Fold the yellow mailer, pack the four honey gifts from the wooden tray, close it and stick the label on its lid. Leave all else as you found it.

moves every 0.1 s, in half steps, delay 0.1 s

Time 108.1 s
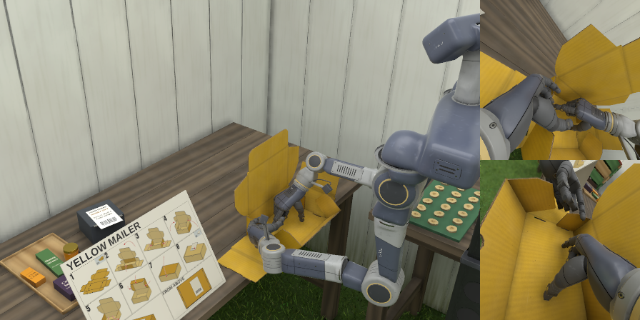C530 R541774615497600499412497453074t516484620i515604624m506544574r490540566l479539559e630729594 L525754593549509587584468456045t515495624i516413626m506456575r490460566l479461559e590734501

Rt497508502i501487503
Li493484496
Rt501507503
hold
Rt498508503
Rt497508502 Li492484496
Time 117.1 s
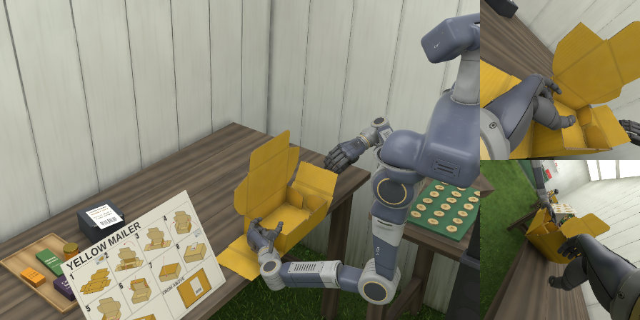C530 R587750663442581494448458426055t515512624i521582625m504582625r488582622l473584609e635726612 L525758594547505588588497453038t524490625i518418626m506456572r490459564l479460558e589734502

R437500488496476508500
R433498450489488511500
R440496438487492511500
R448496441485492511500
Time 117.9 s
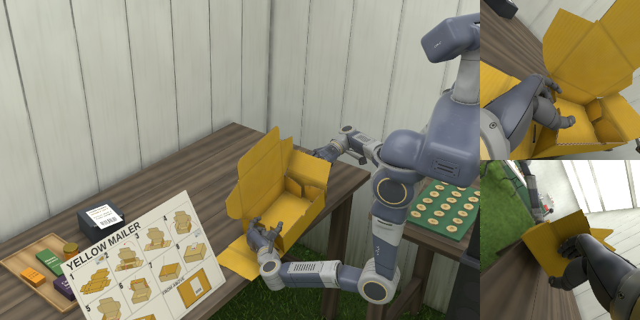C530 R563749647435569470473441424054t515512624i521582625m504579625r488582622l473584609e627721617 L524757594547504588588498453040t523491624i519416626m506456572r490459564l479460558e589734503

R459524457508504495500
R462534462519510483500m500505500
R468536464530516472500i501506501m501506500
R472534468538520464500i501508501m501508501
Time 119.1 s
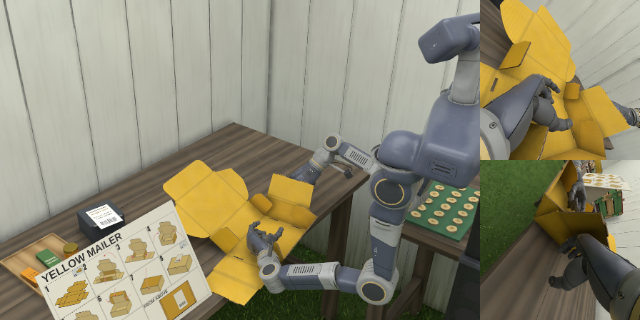C530 R551763638470591530436505423060t515511624i521583625m506589626r488583622l473584609e634731594 L525760594547505588588496453045t515494624i515413625m506456574r490459565l479460559e589734502

Rm499496500
Rm499496500 Lr500501500
R502500498m499496500
Rm499497500
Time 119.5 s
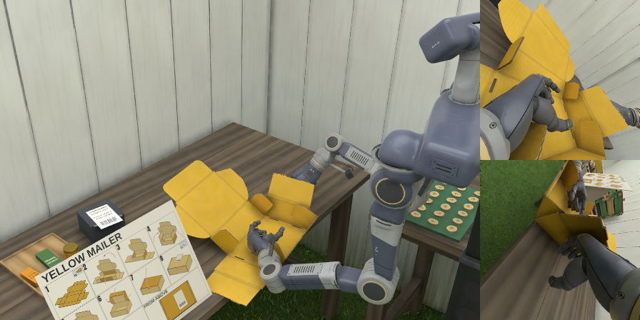C530 R552763638470591531436505423056t515511624i521582625m505584626r488583622l473584609e635731594 L525760594547504588588496453046t515495624i515412625m506456574r490460566l479461559e589734502

hold
hold
R530476534498500498500 L494456494
R554450566496502498500 L483412483
R554420558492504494500 L474406466496496494500
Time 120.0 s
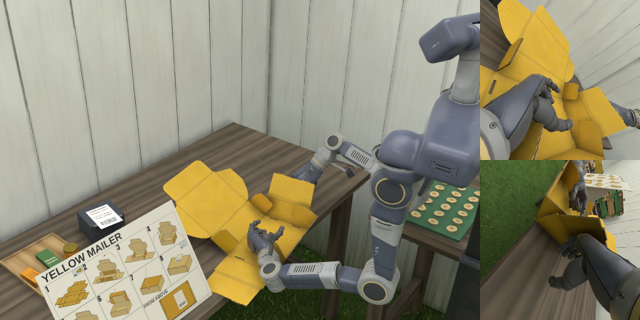C530 R554761641471591530436505423055t515511624i521582625m504582626r488583622l473584609e634730596 L524757593547504588588496453046t515495624i515412625m506456574r490460566l479461559e589734502

R542400529485506487500 L465418450493492488500
R520390499479510483500 L458432433489490485500
R500396474475514480500 L451446425487488481500
R472418442473520478500e441468508 L438462436486488475500
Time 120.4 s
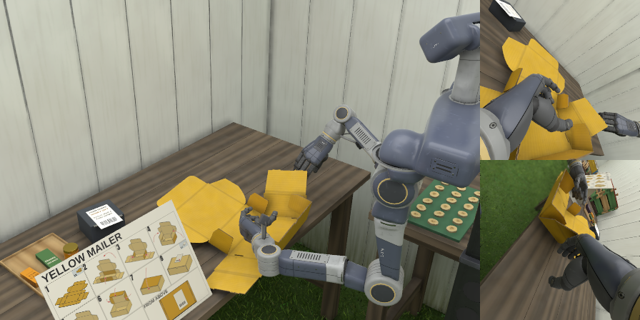C530 R563741649480596521432502426055t515511624i521582625m504582626r488583622l473584609e627725605 L517738583543506590590487458046t515495624i515412625m506456574r490460566l479461559e592734501

R449444419473524478500 L429480457482488469500
R438466408477520483500 L428512499480492469500
R434480406483514487500 L435538538482498471500
R430496407491502491500 L463530540489500481500
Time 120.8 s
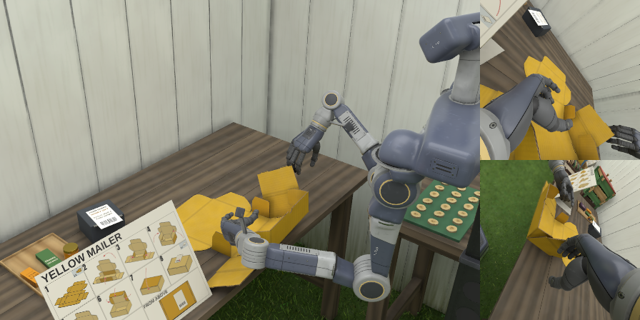C530 R555728632497600504422500437055t515511624i521582625m504582626r488583622l473584609e616720604 L501735575537510592588463469046t515495624i515412625m506456574r490460566l479461559e582734505

R430512409496492498500 L487512517
R433528414500488502500 L500504504498500498500
R437546420500488502500i500503500
R442570432500490500500
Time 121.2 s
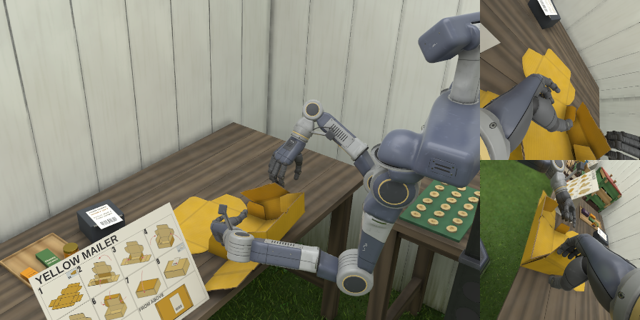C530 R539730612500600500424500435054t515511624i521579625m504582626r488583622l473584609e611718597 L496740580538511592584453471046t515495624i515412625m506456574r490460566l479461559e575732508

R453588449500494500500i500503500
R476588472i500503500
R496580494
R504576500
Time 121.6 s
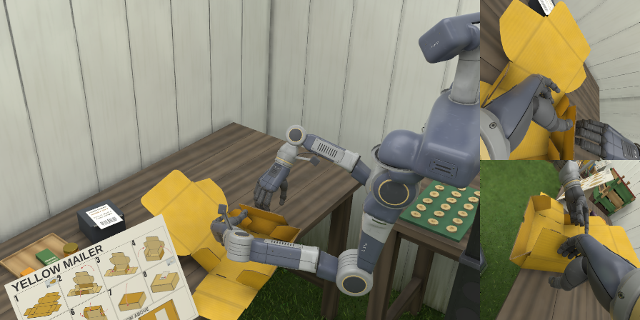C530 R529748601502600500427501431055t515511624i521581625m504582626r488583622l473584609e611719593 L496740580538511592583453471046t515495624i515412625m506456574r490460566l479461559e575732508

R504578500500500502500e513512491
R502578500 L502498498
R502574498i500501500
R502558500
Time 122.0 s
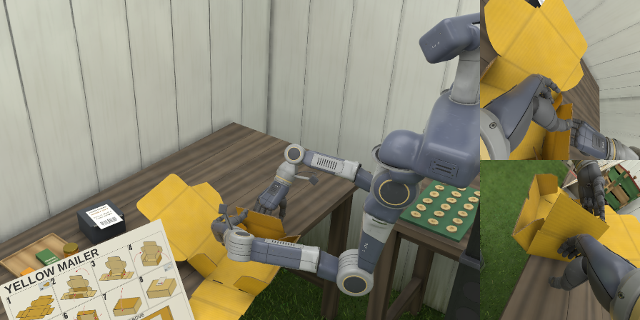C530 R529765601500600500427500431055t515511624i521582625m504581625r488583622l473584609e615722592 L496740580538511592584453471046t515495624i515412625m506456574r490460566l479461559e575733508

R502538498m500502500
R504526498i500499500
R506526500i500499500
R506532500t500501500m500503500
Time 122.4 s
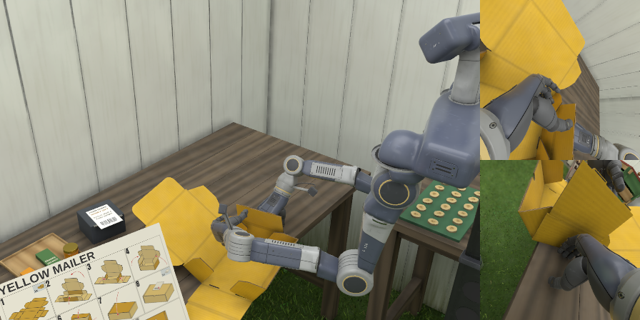C530 R528773601499600500427499432056t515511624i521583625m504580625r488583622l473584609e615723592 L496739580538511592584453471046t515495624i515412625m506456574r490460566l479461559e575733508

R506536500500498498500
R508538501t499503501
Rm500503501
Rt498505501m500503501
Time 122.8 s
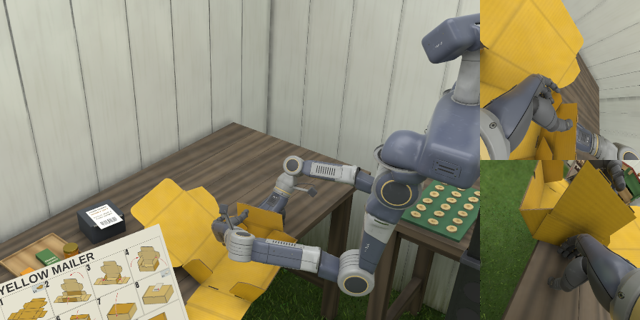C530 R528773601499600500427499431057t516509624i522581625m504581625r488583622l473584609e615722592 L497739580538511592584454471046t515495624i515412625m506456574r490460566l479461559e575733508

Ri499500501m500503501
Rt498505501
Rt498506501
Rm500503501
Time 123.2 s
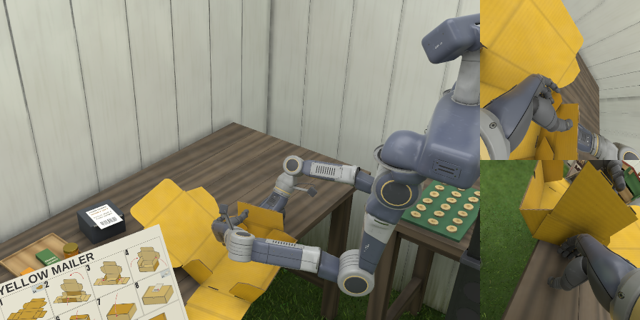C530 R528773601499600500427500431057t516510625i522581625m504581625r488583622l473584609e615722592 L497739580538511592584454471046t515495624i515412625m506456574r490460566l479461559e575733508

Rt498503500m500502500 L496500502
Rt499506499i499497500m500499500
Rt499512499i499494500m500497500
Rt500516498i499493499m500496499
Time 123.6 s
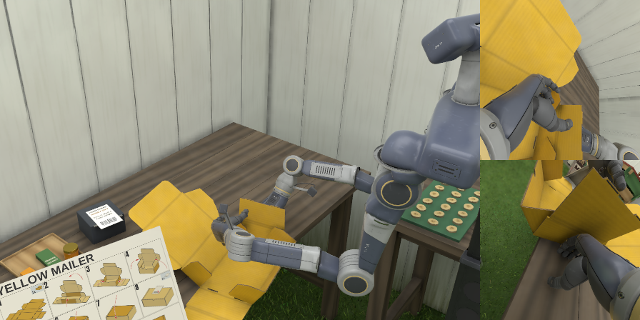C530 R528773601499600500427500431057t516509625i521581625m504581625r488583622l473584609e614722592 L496739580538511592584454471046t515495624i515412625m506456574r490460566l479461559e575733508

Rt500514499i499494499m500498499 L498502502
Rt499513499i499495500
Rt499510500i499496500m500502501
R508536501t499507500i500498500 L498498500t500496500i500503500
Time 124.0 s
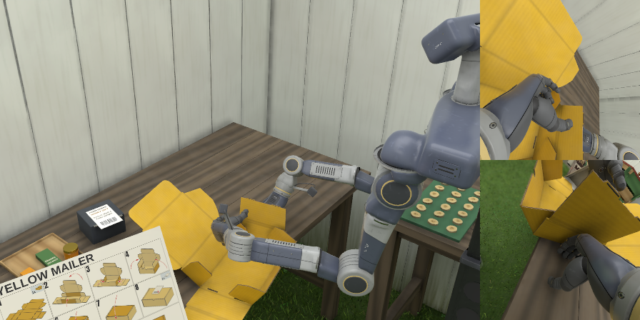C530 R528773601499600500427500431055t516510624i521581625m504578624r488583622l473584609e614722592 L496739580538511592584454471046t515495624i515412625m506456574r490460566l479461559e575733508

R508518501t499505500 L497466482498500506500t500494500i500505500
R508500504m500502500 L497432460497504516500e495498490
R516492525t499503500i500498500 L498440444494508532500t500496500i500503500e491498487
R527484552m500501500 L500468434489514547500t501487499i501513499m500500498r500499498l500499498
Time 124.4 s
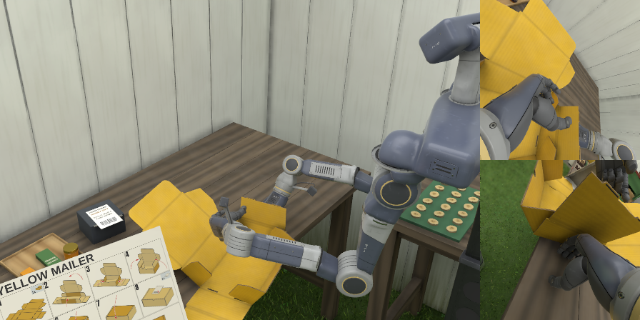C530 R528773601500600500428500431053t516513624i521581625m504580625r488583622l473584609e615722592 L495732575538515591586458471039t515490624i515416625m506456574r490460566l479461559e574733507

R536470568t500498501i500502501m500502501 L502488432489516553500t500498500i500504500m500501500r500499500l500499500
R539458575 L500494436488516555500t500503500i500498500r500500501l500500501
R534436566t500499500 L498500436488516555500m500500501
R527412552 L496500436488516555500
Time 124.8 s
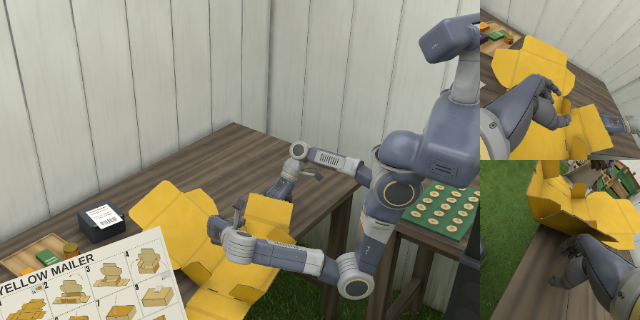C530 R536766617500600500428500431055t515512625i521582626m504582626r488583622l473584609e616722597 L495729559537540584592494462033t515487624i515420625m506457574r490460566l478461559e574733505

R516396537498504502500 L498500436488516555500
R508392525494510506500 L500502436486516557500
R499390508489516511500 L500502436486516557500
R492394496487518515500e480486495 L500500436488516555500
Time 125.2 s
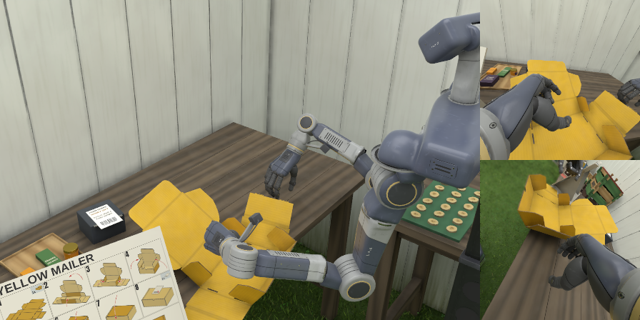C530 R538743624496600497424495435055t515512624i521582626m504582626r488583622l473584609e614720601 L493730544524562575582528450036t515488624i515419625m506456574r490460566l478461560e573733504

R492432494491512511500 L500500436488516555500
R498478496496504504500 L500504436488514555500
L502504436488514555500
L502504436486516555500
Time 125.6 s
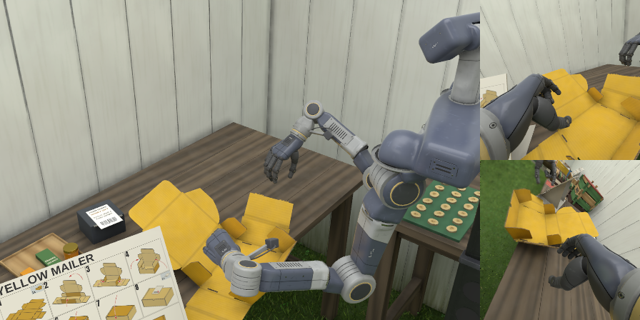C530 R536731623489599492420486441055t515512624i521582626m504582626r488583622l473584609e611718600 L492731530503574567559553439036t515489624i515419625m506456574r490460566l478461560e572732502

L502504436486516555500
L502504438487516553500
L503502460492510534500
L501500486497504512500
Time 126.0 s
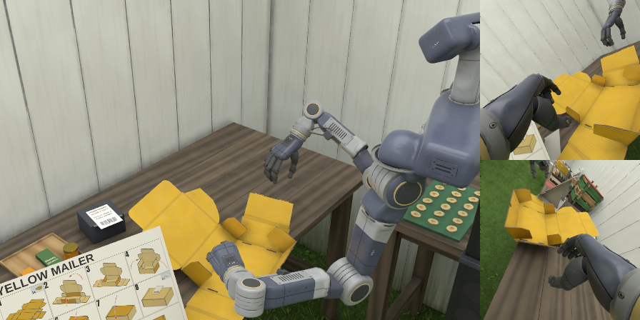C530 R536731623489599492420486441055t515512624i521582626m504582626r488583622l473584609e611718600 L491732516480577561527564428036t515489624i515419625m506456574r490460566l478461560e569731499

hold
hold
L504498502
R502498500
R491496481
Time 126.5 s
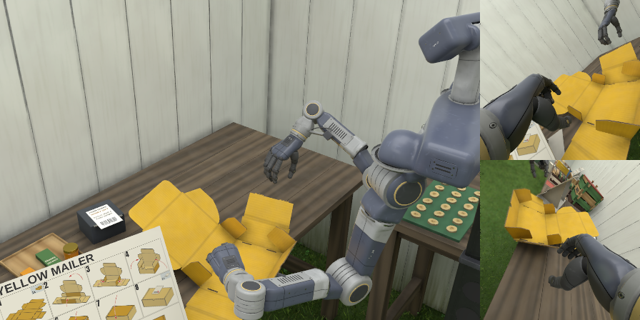C530 R536731623489599492420487441055t515512624i521582626m504582626r488583622l473584609e611718600 L491732515479577561525564428036t515489624i515419625m506456574r490460566l478461560e569731499

R467494444500500502500
R449494415498500504500
R444492404
R446492404498500504500
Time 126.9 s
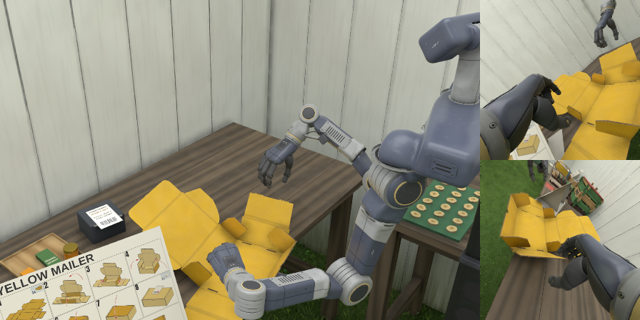C530 R530730612488599491420485441055t515512624i521582626m504582626r488583622l473584609e610718596 L491732515479577561525564428036t515489624i515419625m506456574r490460566l478461560e569731499

R446494406
R448498407
R452504405
R454510405e484490461
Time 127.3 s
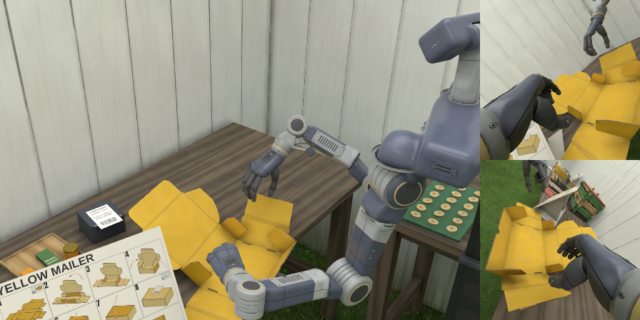C530 R517730591487599490421484441055t515512624i521582626m504582626r488583622l473584609e607716589 L491732515479577561525564428036t515489624i515419625m506456574r490460566l478461560e569731499

R454516405
R461534415502500500500
R472564438506500494500
R484590465509500489500
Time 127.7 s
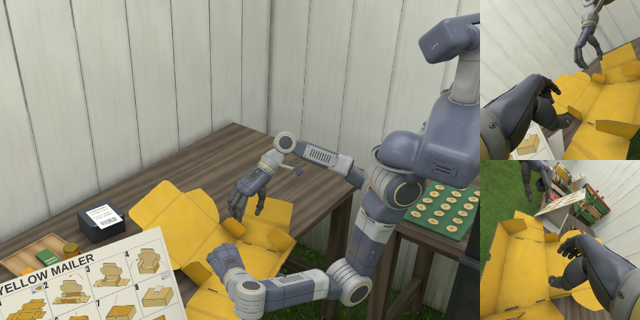C530 R506734570488599491421485441055t515512624i521582626m504582626r488583622l473584609e603714582 L491732515479577561526564428036t515489624i515419625m506456574r490460566l478461560e569731499

R495602488511502487500
R500610498509500487500
R502610500507500490500
R502588500504500496500
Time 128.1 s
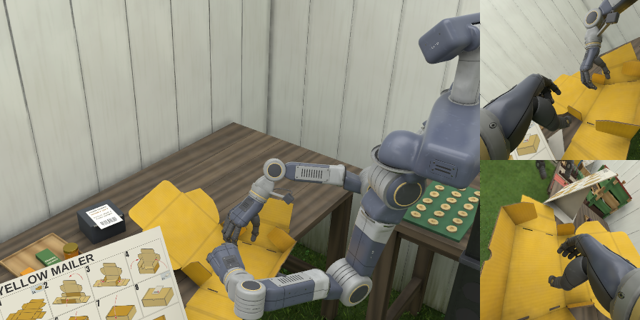C530 R504756565498600498420497441055t515512624i521582626m504582626r488583622l473584609e601712581 L491732515479577561525564428036t515489624i515419625m506456574r490460566l478461560e569731499

R504550502
R504516502
R504502502
hold
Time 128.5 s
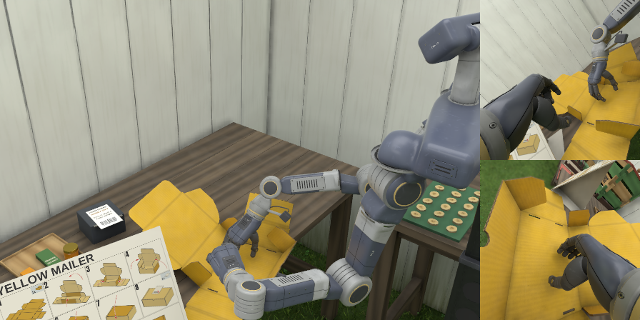C530 R504769566500600500420500440055t515512624i521582626m504582626r488583622l473584609e600711581 L491732515479577561526564428036t515489624i515419625m506456574r490460566l478461560e569731499

hold
hold
hold
R504496500
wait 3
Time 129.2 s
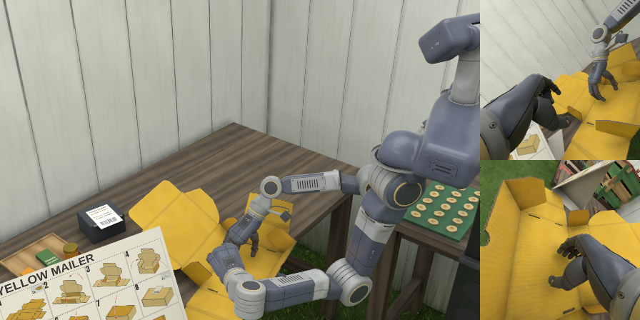C530 R504769566500600500420500441055t515512624i521582626m504582626r488583622l473584609e600711581 L491732515479577561525564428036t515489624i515419625m506456574r490460566l478461560e569731499

R510508495
R519518489
R517522491502502500500
R506516496
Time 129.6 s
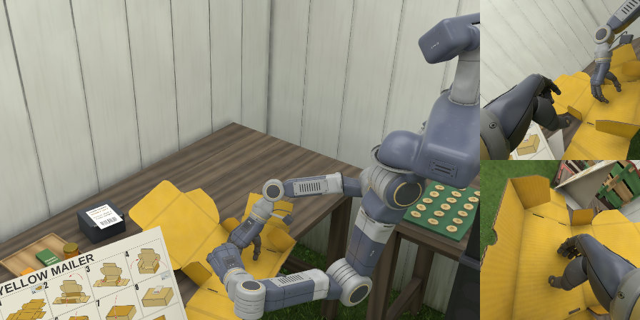C530 R506772564500600500419500441055t515512624i521582626m504582626r488583622l473584609e602713581 L491732515479577561525564428036t515489624i515419625m506456574r490460566l478461560e569731499

R504518500
R508522504m500501500 L502500502
R519522517i499502500 L505500514500502500500
R532522534500502498500 L514500531500504500500
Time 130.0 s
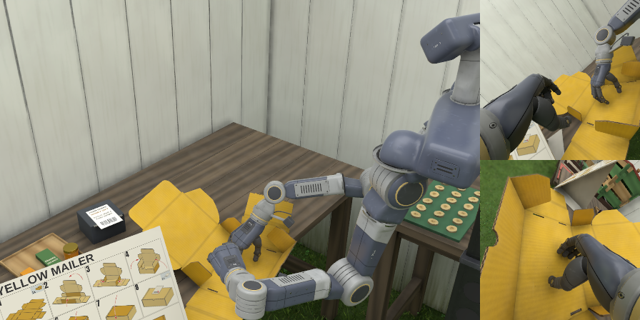C530 R506772564499600500419499441054t516512624i522582626m504582625r488583622l473584609e602713580 L492732516479577561525564428036t515489624i515419625m506456574r490460566l478461560e569731499

R550522559500506498500t498497501 L525498554500506500500
R567522578500510496500t497492501i500498499 L536498570500508500500
R573522585500510496500t496488501 L539498579500510502500
R571522583502510498500t495485501i500498500m500498500 L537498578500510502500
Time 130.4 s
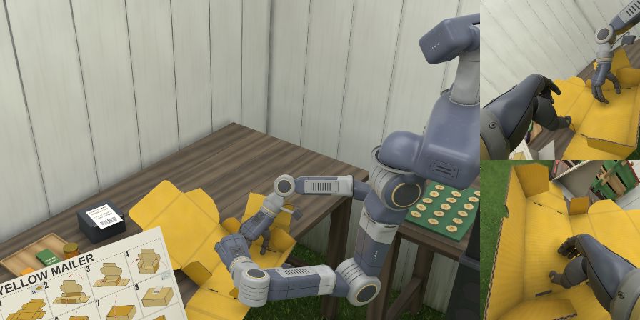C530 R515772576499600499416499446046t518522624i521582625m504584625r488583622l473584609e611720583 L497732528482577562521564426036t515489624i515419625m506456574r490460566l478461560e575733501

R569522579502510496500t495484501 L535498576500510500500
R567522576500510496500t495482501i500500501m500498500e546524505 L535498574500510500500
R565520576500510498500t495481500 L537500576500512500500
R565522576500510498500t496479500i500501500 L539500579500510500500
